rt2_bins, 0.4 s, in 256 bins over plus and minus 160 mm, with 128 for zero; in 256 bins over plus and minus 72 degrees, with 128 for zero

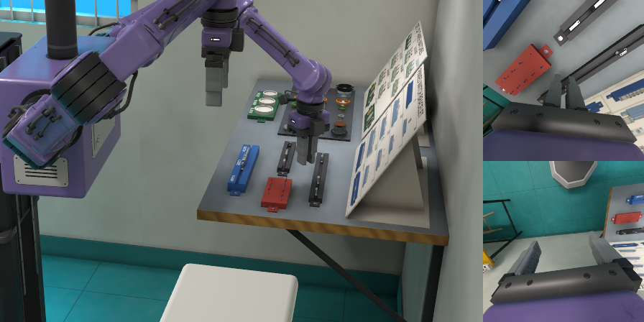R 387 -173 391, 0 0 -100, 0 100 0, 94. L 566 284 70, 0 0 -100, 81 59 0, 14. Base. Camera 530 -1562 868, -6 91 -40, 100 8 3

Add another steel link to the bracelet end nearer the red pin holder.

0 128 128 128 128 128 128 0 147 113 118 127 128 75 216 128 128 128
